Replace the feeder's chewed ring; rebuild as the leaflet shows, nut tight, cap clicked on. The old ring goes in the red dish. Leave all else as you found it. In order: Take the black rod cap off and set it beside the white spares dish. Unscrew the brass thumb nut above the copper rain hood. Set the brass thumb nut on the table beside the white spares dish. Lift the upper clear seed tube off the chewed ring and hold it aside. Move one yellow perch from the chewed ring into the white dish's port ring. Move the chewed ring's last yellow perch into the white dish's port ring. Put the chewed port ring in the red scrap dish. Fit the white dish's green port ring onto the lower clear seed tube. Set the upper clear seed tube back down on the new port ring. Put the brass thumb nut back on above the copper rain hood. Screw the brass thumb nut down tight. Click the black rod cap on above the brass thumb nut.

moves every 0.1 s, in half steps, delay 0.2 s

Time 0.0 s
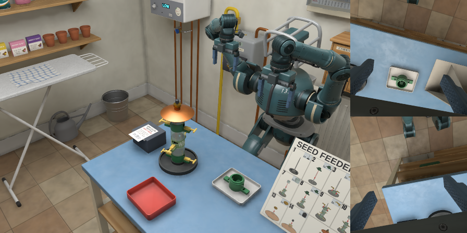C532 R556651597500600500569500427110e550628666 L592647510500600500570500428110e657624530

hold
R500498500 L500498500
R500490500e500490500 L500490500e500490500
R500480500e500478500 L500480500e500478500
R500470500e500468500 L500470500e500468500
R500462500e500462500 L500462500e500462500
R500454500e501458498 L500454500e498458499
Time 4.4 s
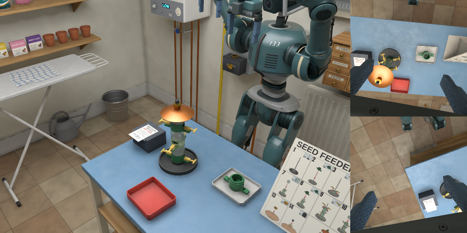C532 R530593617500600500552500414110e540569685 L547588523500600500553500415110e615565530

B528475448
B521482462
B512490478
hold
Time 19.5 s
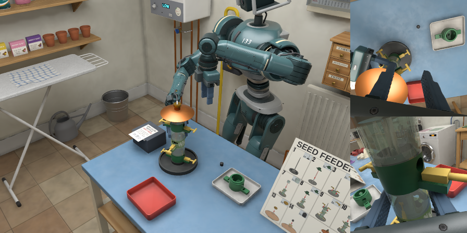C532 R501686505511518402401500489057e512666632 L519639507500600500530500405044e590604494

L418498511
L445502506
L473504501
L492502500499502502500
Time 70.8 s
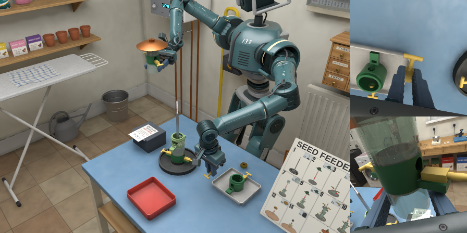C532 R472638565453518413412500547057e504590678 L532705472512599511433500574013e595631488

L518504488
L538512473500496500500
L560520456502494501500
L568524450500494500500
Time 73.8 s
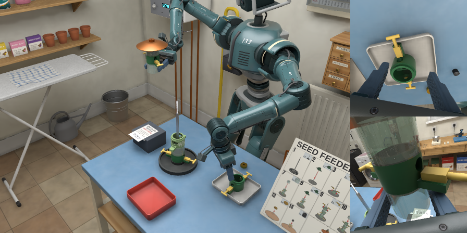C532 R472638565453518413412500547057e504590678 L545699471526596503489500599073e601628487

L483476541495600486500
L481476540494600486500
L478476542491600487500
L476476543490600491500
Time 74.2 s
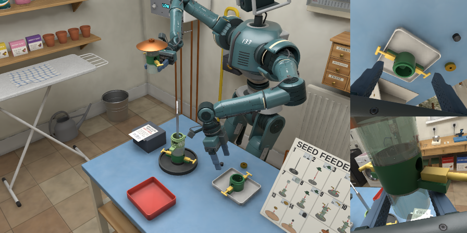C532 R472638565453518413412500547057e504590678 L542694480530593477560501580080e598625488

L475476545487600494500
L473476546486600496500e517486498
L470476548486600498500e526484497
L468476549487600503500
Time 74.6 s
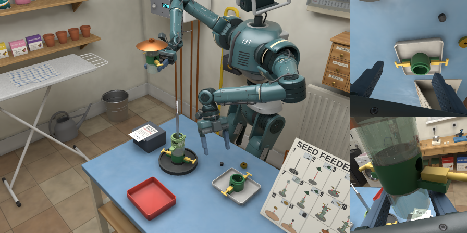C532 R472638565453518413412500547057e504590678 L537689490508588452598501517080e600622488

L464478555488600505500
L457478559490600508500
L442482561489596509500
L425488562491586512500e499498502
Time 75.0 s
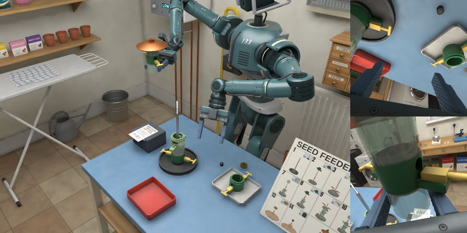C532 R472638565453518413412500547057e504590678 L529684501469582452584500446080e609622487

L421496553495564509500
L433502533499532504500
L458506516500510500500
L482502505
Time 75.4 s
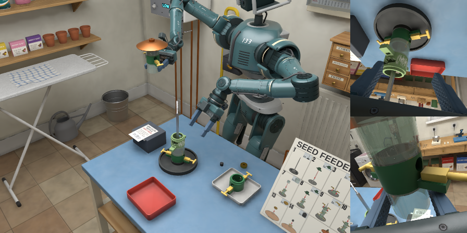C532 R472638565453518413412500547057e504590678 L514682513442577472543500410080e605621487

hold
hold
hold
hold
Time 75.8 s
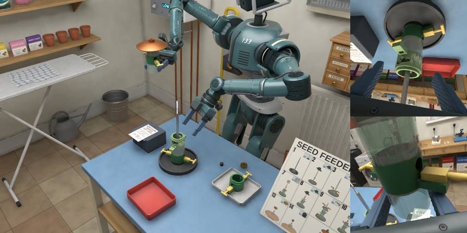C532 R472638565453518413412500547057e504590678 L510682514442577473542500409080e602621487

hold
L484510489
L466520480499500502500
L453528475
L451528474
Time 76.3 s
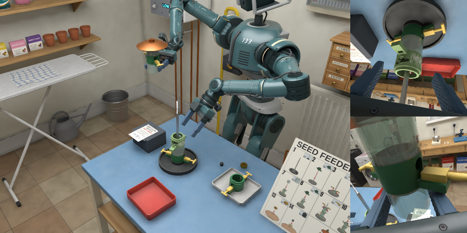C532 R472638565453518413412500547057e504590678 L507684512441576473542500409080e600621488

L460522479
L473514486
L485506494501500502500
hold
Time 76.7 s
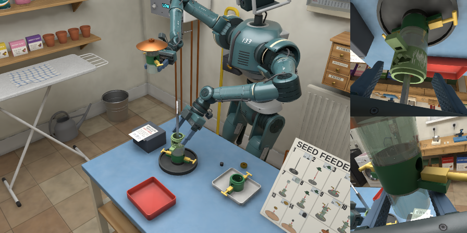C532 R472638565453518413412500547057e504590678 L498689508441576473542500409080e593623489

hold
L502498501500500500470
hold
hold
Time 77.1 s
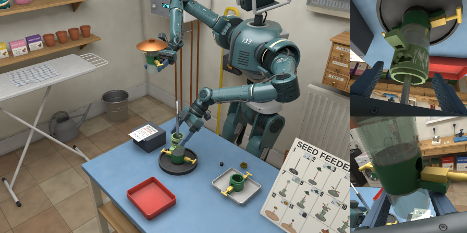C532 R472638565453518413412500547057e504590678 L498689507441576474542501409078e593623489

hold
hold
hold
hold
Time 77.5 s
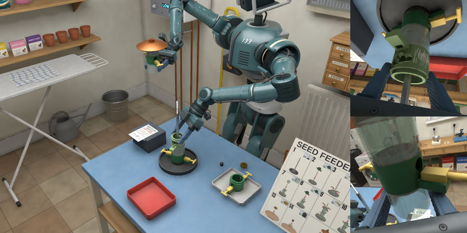C532 R472638565453518413412500547057e504590678 L498689507441576474542501409056e593623489

hold
L500490500500500500490
L500476500
L500454500e508476502
L501432498
L501406498
L501388498
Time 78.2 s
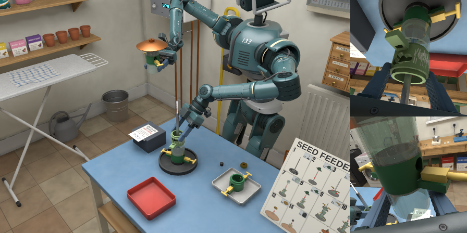C532 R472638565453518413412500547057e504590678 L498682507441576474542501409056e595619489

L501380498
L501378498e512454509
L499378498
L499380496
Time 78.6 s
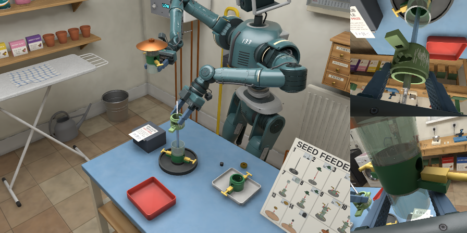C532 R472638565453518413412500547057e504590678 L498656508441576474541501409056e599610490

L501392498
L496408493
L486446469498496501500
L473478441498492501500
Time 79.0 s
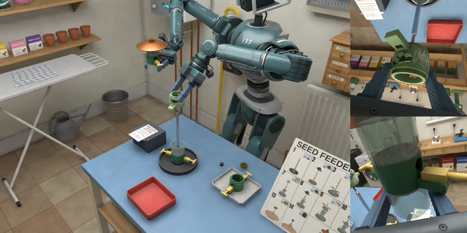C532 R472638565453518413412500547057e504590678 L498633507441576474541501409056e599603492

L462506411500488500500
L454524394500484500500e472506505
L457554399500482500500
L464580413498482499500
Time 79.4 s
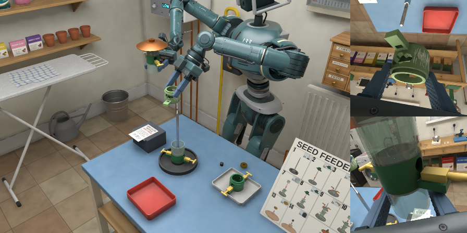C532 R472638565453518413412500547057e504590678 L492631492443576470547501412056e594604493

L472604434498484499500
L480618451499486502500
L486622459499486502500
L488624461500486500500
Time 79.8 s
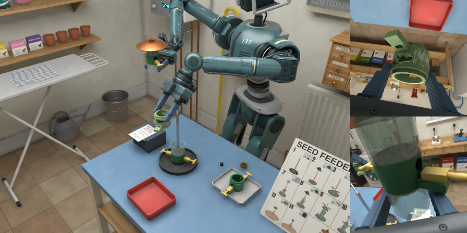C532 R472638565453518413412500547057e504590678 L485649476448577463558500419056e588611493

L485624463500484500500e461542506
L485624463500484500500e456542511
L485618465498486499500
L488608468500488500500
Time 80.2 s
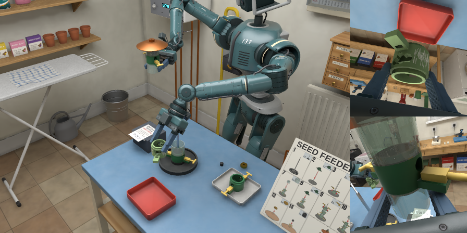C532 R472638565453518414412500547057e504590678 L481676467452577457567500426056e580620494

L492584475500490500500
L494556484
L498528493500496500500
L501508498500498500500
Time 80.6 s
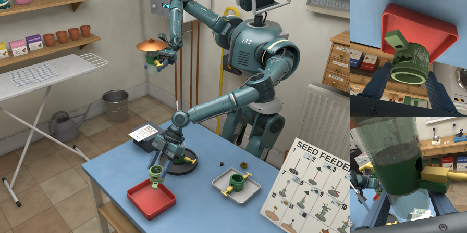C532 R472638565453518413412500547057e504590678 L479698460456577453573500432056e572630497

hold
hold
L500500500
L497500497
L485504486
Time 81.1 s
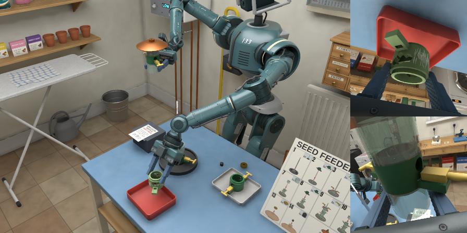C532 R472638565453518413412500547057e504590678 L479699460457577453574500432056e572630497

L474510472499500502500
L473528470498498501500
L480544476
L489548489
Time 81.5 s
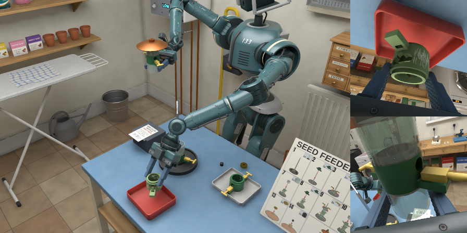C532 R472638565453518414412500548057e504590678 L475701456456577453574500433056e566635501

L497542497
L502532501
L502524501
hold
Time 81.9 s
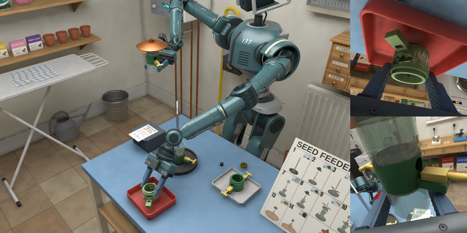C532 R472638565453518413412500547057e504590678 L473710453457576452574500433056e562642505

hold
hold
L500502500500500500516
hold
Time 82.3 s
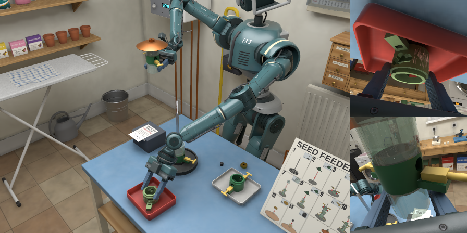C532 R472638565453518413412500547057e504590678 L473713453457576452574500433056e562643506

hold
hold
L501496502
L509482511
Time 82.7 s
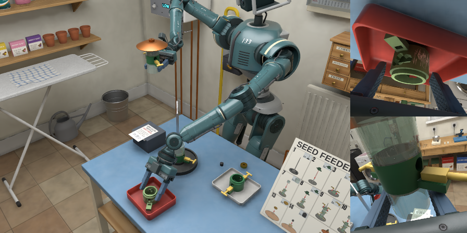C532 R472638565453518413412500547057e504590678 L473713453457576452574500433072e562643506

L521466520500500500508
L540452529
L558452537502502501500
L588466534502504499500
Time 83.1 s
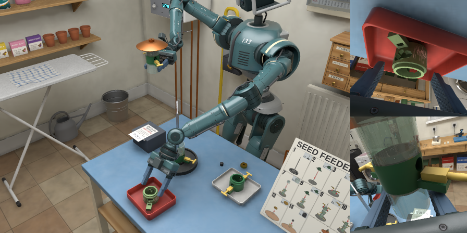C532 R472638565453518413412500547057e504590678 L477706457457576452574500433080e569635499

L612484529502506499500
L624496526500508500500
L625498528500508500500
L628500527502508499500
